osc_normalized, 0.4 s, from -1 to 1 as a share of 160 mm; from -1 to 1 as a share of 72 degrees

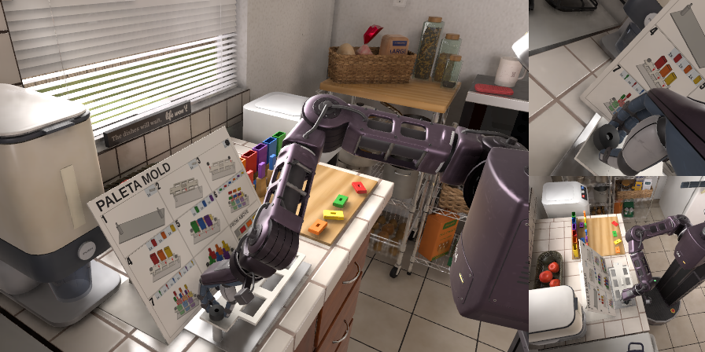R 501 70 78, -1 0 -100, 98 -19 -1, 16, tips 13 24 104, 19 56 105, 5 48 104, -9 36 47, -18 35 43. Base. Camera 292 555 643, 23 -85 -48, -96 -28 3

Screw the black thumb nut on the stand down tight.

[-0.003, 0.002, 0.001, 0.003, 0.001, -0.104, 0.99, 0.000, 0.000, 0.000, 0.000, 0.000, 0.000, -0.004, 0.009, 0.004, 0.000, 0.000, 0.000, 0.000, 0.000, 0.000, 0.000, 0.000, 0.000]
